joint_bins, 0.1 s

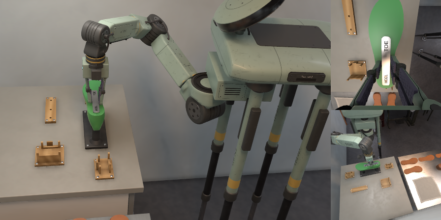R joints 58 116 -63 106 -57 106 143, 624 22 169, 0 -1 -100, -100 -10 0, 24. Torso joints 604. Base. Camera 584 1335 1072, -13 -80 -58, -99 9 9

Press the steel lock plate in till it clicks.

128 128 128 127 128 128 128 131 128 128 128 128
